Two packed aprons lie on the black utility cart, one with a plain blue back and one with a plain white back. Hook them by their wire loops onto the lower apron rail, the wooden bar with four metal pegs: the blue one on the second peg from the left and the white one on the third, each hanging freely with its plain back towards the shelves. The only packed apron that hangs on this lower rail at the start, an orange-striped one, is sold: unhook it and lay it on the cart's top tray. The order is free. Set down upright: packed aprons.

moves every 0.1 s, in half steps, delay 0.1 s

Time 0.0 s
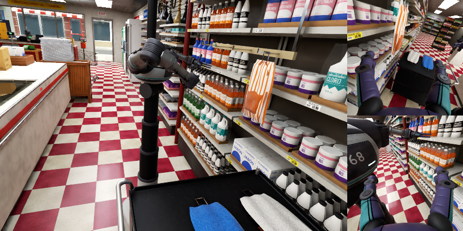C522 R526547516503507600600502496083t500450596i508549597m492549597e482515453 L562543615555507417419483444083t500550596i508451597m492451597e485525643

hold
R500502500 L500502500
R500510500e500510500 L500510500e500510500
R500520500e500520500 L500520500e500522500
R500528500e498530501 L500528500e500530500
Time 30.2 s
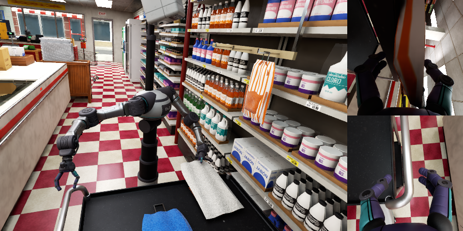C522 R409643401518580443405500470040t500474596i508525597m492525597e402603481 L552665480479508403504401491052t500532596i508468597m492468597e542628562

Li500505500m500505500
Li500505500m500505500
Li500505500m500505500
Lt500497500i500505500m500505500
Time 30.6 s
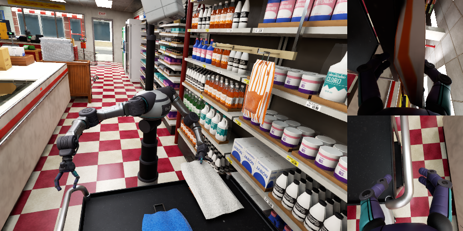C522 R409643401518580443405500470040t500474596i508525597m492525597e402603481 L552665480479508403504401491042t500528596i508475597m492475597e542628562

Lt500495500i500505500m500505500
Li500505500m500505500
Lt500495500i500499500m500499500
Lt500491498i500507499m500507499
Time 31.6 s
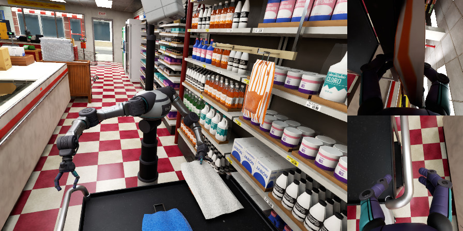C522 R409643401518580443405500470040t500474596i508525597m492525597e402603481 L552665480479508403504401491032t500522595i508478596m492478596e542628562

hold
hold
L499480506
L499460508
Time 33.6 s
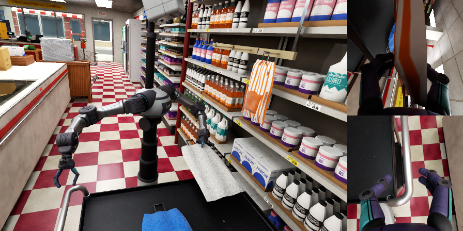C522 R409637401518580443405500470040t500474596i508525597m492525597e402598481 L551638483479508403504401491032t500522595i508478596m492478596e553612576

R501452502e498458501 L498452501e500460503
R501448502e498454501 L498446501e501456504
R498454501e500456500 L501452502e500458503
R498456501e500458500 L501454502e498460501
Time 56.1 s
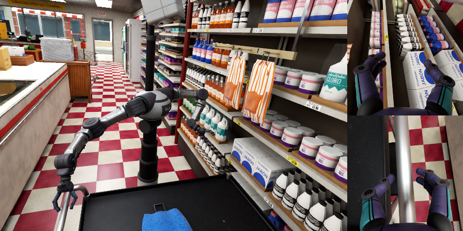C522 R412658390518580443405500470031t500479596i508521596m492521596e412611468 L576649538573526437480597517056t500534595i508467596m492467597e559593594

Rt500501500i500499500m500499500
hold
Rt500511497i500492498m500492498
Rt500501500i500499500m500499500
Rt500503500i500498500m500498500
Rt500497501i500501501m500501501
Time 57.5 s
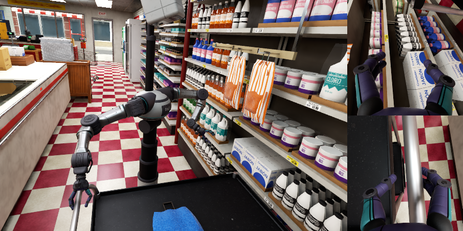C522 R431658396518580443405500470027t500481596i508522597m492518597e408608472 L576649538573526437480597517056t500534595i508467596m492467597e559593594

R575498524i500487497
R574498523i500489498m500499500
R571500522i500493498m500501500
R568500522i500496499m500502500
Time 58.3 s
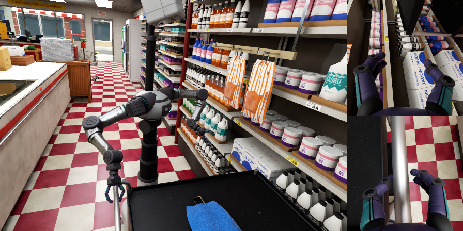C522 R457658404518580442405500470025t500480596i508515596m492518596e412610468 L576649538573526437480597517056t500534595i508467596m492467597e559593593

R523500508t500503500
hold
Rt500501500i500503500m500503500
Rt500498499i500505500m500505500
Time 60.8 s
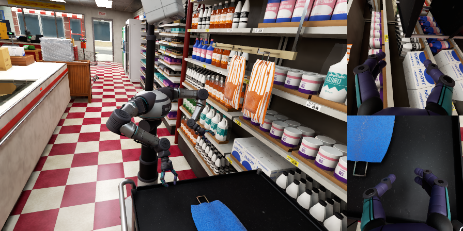C522 R516649424532573440412500453027t500480596i508519597m492519597e460587444 L576649538573526437480597517056t500534595i508467596m492467597e559593593

R582542541499496498500
R570540538499496498500e583530519
R550530528
R532518516
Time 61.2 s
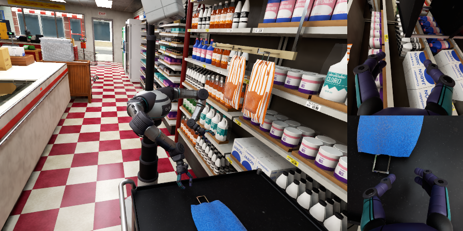C522 R533659432534572440413500451027t500480596i508519597m492519597e478592448 L576649538573526437480597517056t500534595i508467596m492467597e559593593

R516508508
hold
hold
hold
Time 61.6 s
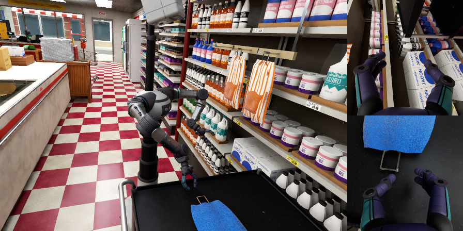C522 R535660433534572440413500451027t500480596i508519597m492519597e481592449 L576649538573526437480597517056t500534595i508467596m492467597e559593593

R515512487
R532526472
R540534466
R538534467
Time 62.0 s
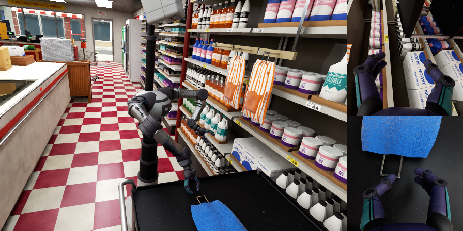C522 R541665428534572440413500451027t500480596i508519597m492519597e486596451 L576649538573526437480597517056t500534595i508467596m492467597e559593593

R527530476
R517526485
R509522491
R504520495500502500500
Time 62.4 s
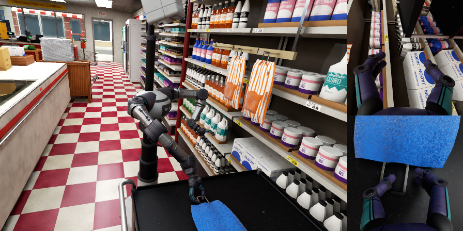C522 R545671424534572440413500451027t500480596i508519597m492519597e490602455 L576649538573526437480597517056t500534595i508467596m492467597e559593593

R500512497
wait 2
Rt500502500i500498500m500498500
Rt500505500i500495500m500495500
R500500500t500505500
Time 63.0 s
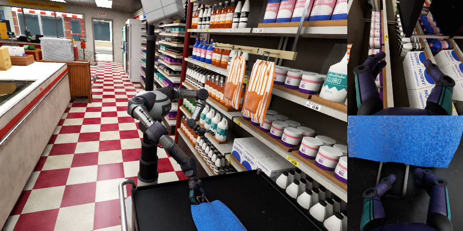C522 R546673424534572439413500451024t500482596i508517597m492518597e491604455 L576649538573526437480597517056t500534595i508467596m492467597e559593593

Rt500505500i500495500m500495500
Rt500505500i500495500m500495500
Rt500505500i500495500m500495500
Rt500505500i500495500m500494500
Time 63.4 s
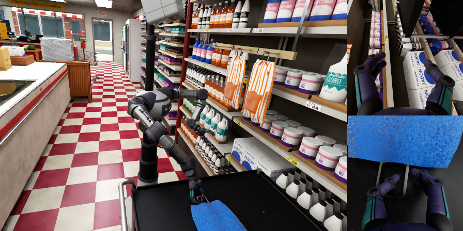C522 R546673424534572439413500451013t500488596i508512597m492513597e491604456 L576649538573526437480597517056t500534595i508467596m492467597e559593593

Rt500505500i500495500m500494500
Rt500505500i500495500m500494500
Rt500505500i500496500m500494500
Rt500505500i500500499m500494500
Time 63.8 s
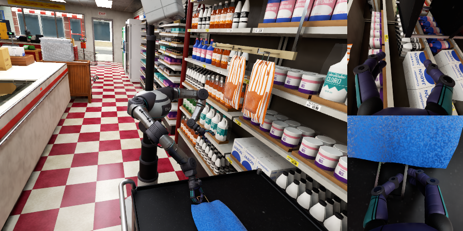C522 R546673424534572439413500451003t500493597i508508597m492507597e491604455 L576649538573526437480597517056t500534595i508467596m492467597e559593593

Rt500501499m500494499
Rt500509495i500491496m500493497 L500500500
Rt500523483i500478488m500484490
Rt500530470i500470479m500476480
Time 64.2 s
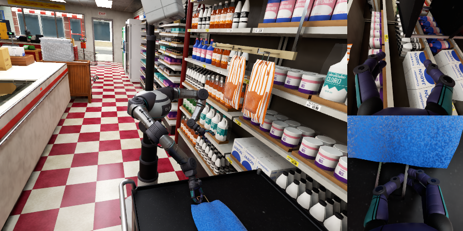C522 R546673424533572439413500451000t500497595i508508596m492499594e491604456 L576649538573526437480597517056t500534595i508467596m492467597e559593593

Rt500526477i500473483m500482486
Ri500478486m500487490
Rt500510492i500487492
Rt500509492i500488492m500493496
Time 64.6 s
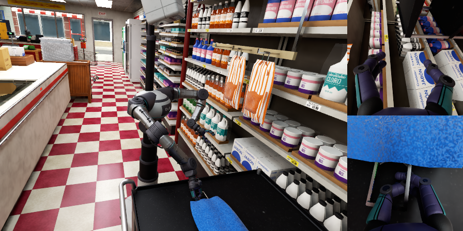C522 R546673424533572439413500451000t500515582i508492589m492489587e491604456 L576649538573526437480597517056t500534595i508467596m492467597e559593593

Ri500488490
Rt500510494i500484489m500487492
R498496501t500509496m500486490
R498478504t500509495
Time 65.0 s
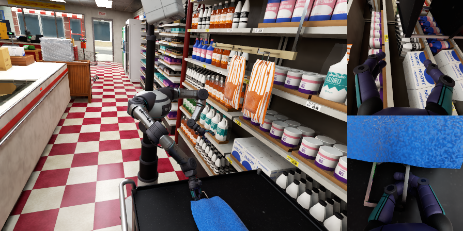C522 R545672424533572439413500451000t500518583i508489589m492485587e491604455 L576649538573526437480597517056t500534595i508467596m492467597e559593593

R497458510t500511490i500484487m500488490
R497446520t500512487i500484486
R498442534499502498500t500512486m500492493
R503456558499508498500i500484486
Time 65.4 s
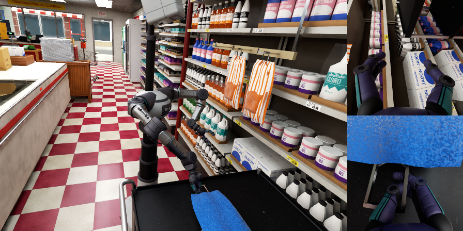C522 R545661430533572439412501453000t500519583i508488589m492482585e488595453 L576649538573526437480597517056t500534595i508467596m492467597e559593593

R507474581498512501500t500510488
R510486595498514501500m500492493
R512490598500514500500t500509490
R512492601500514500500
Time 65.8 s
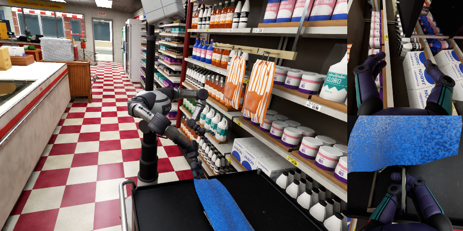C522 R547658447527572436408500461000t500520583i508486588m492482586e495593458 L576649538573526437480597517056t500534595i508467596m492467597e559593593

R512494601498514501500i500487488
R510494599498514501500t500509489m500491492
R510494599500516500500
R512494601500516500500e542522561
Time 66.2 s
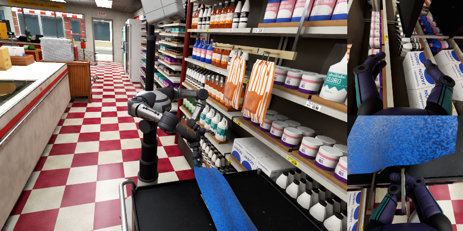C522 R550657472518572433404500474000t500520582i508485587m492482586e506595469 L576649538573526437480597517056t500534595i508467596m492467597e559593593

R510494599498514501500t500509490i500488489m500492491
R509496590498512501500
R507502577500510500500
R503516552500508500500t500509489m500492493
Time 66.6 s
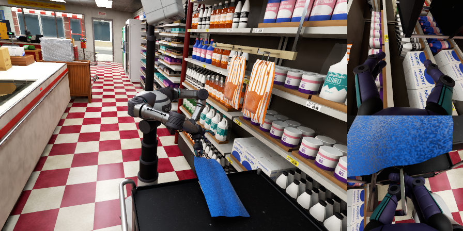C522 R552657489512572432402500482000t500520583i508484587m492481585e513599482 L576649538573526437480597517056t500534595i508467596m492467597e559593594

R501528529
R499532516m500493493
R499528508t500508491i500490490m500492492
R500516503
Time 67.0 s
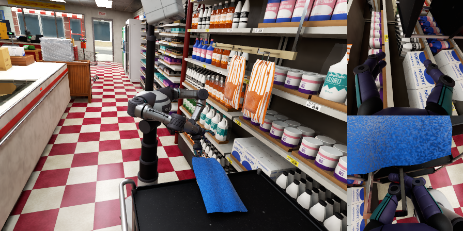C522 R552664493511572432401500484000t500520583i508484587m492481586e514604488 L576649538573526437480597517056t500534595i508467596m492467597e559593594

hold
Rt500508490
hold
Rt500508489i500490491m500493493
Rt500500499i500499498m500501500
Rt500485509i500518508m500520509
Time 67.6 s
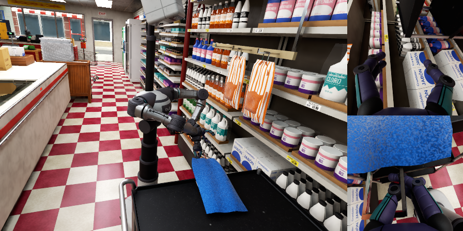C522 R552664493511572432401500483000t500521582i508484587m492482586e514605488 L576649538573526437480597517056t500534595i508467596m492467597e559593594

Rt500467514i500528510m500533511
Rt500463513i500532509m500531510
Rt500459512
Rt500464503m500518503
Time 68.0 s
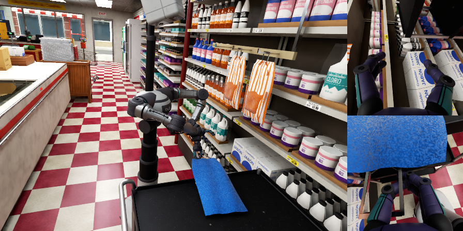C522 R552664493511572431401500483005t500491594i508508596m492507595e514605488 L576649538573526437480597517056t500534595i508467596m492467597e559593594

Rt500487501i500510501
Rt500500501i500506501
Rt500500502i500491497m500492497
Rt500517496i500478491m500478491
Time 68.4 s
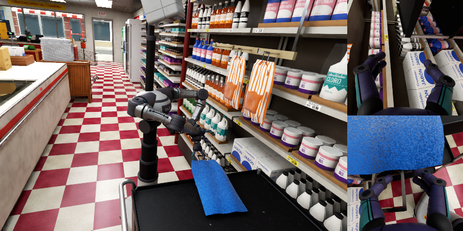C522 R552664493511572431401500483026t500478596i508517597m492515596e514605488 L576649538573526437480597517056t500534595i508467596m492467597e559593594

Rt500531483i500471484m500472485
R498498501t500499500i500508502m500508502
R498484501t500491503i500519507m500518507
R499468506t500486506i500524508
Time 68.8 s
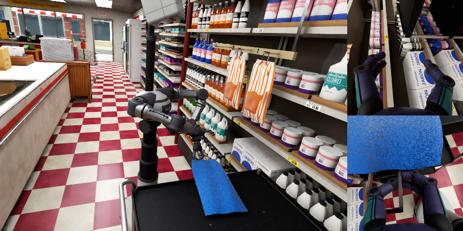C522 R552664493511572431401499483001t500490593i508504592m492502591e514604488 L576649538573526437480597517056t500534595i508467596m492467597e559593594

R498458514t500494502i500515503
R495456524t500499501i500504501
R493460535i500497499
R492466540
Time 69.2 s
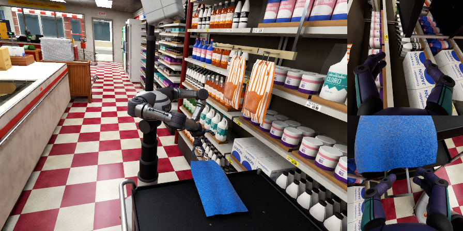C522 R551655497511572431401500483026t500481596i508521598m492517597e515599488 L576649538573526437480597517056t500534595i508467596m492467597e559593594

R493476535
R497484522
R497492510
hold
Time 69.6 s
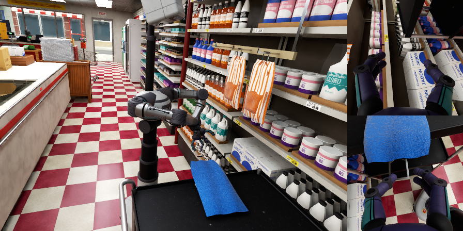C522 R550650503511572431401499483024t500482597i508518597m492517597e516597491 L576649538573526437480597517056t500534595i508467596m492467597e559593594

hold
hold
R491480487t500497499i500503500m500503500e499474486 Lt500502500i500498500m500498500
R477460472t500494499i500506500m500507500e492446469
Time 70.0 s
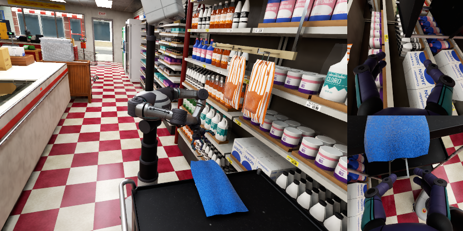C522 R549649502511572431401500483025t500481596i508518597m492517597e515595490 L576649538573526437480597517056t500534596i508466597m492466597e559593594

R464442457t500493500i500507500m500508500e483416460
R455430446e472408451
R452424441500502500500t500497500e459420441
R452422441e449422443 L498500497
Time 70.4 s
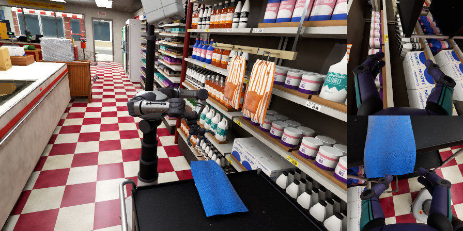C522 R540634491512572431401500483038t500475596i508524597m492525597e509577479 L576649538573526437480597517059t500536596i508465597m492465597e559593593

R452420441e439422450 L489502478499500498500
R450420442e429434450 L478504457496502495500
R452422441 L466504436497502492500
R452424438 L454502420497502492500
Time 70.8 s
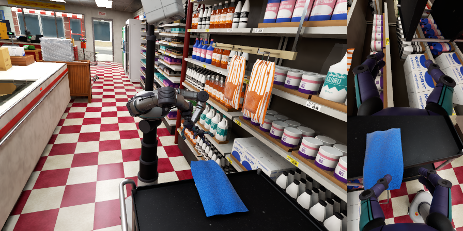C522 R528615477511572432401500484039t500474596i508525597m492525597e494562468 L570650527574522436484598515060t500536596i508465597m492465597e560597585

R450430432500498500500e402456458 L443500415497502492500
R448436429501496502500e393468459 L438496419497502492500
R446446423503494500500 L433490422497502492500
R449456416503492500500 L431484426497502492500
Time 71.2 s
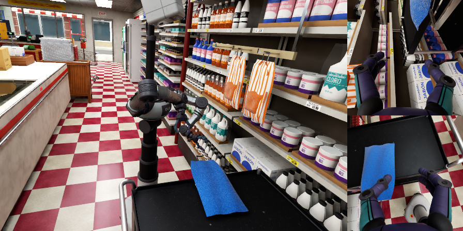C522 R519603463513573433402500481039t500474596i508525597m492525597e471557458 L558649511574517435490599513060t500536596i508465597m492465597e556604567

R448466409504492502500 L428480432497502492500
R448474409504490502500 L428478439497502492500
R452478414504490502500e412570468 L436478450497502492500
R456482423504490502500 L449488461498502494500
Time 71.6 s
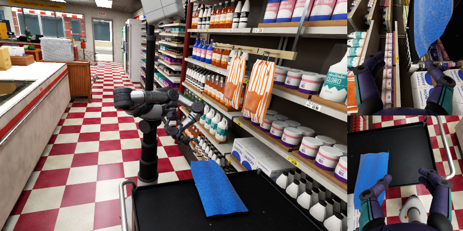C522 R506597442518576437404500473039t500474596i508525597m492525597e449569449 L542644497574510433496599511060t500536596i508465597m492465597e548607553

R467488442 L466522470498502497500
R480492463500496500500 L477556479e465552483
R490494483 L492572489499500498500
L501574494
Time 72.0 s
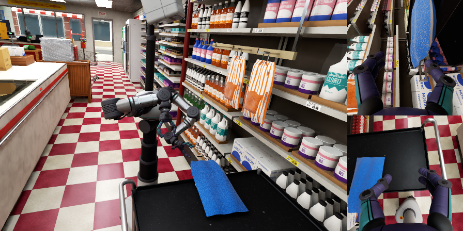C522 R502595435519576439405500470039t500474596i508525597m492525597e442576448 L538654493574509433498599510060t500536596i508465597m492465597e541616549

R500498500500500500500 L503558498
L502538499
R501500502 L500518500
hold
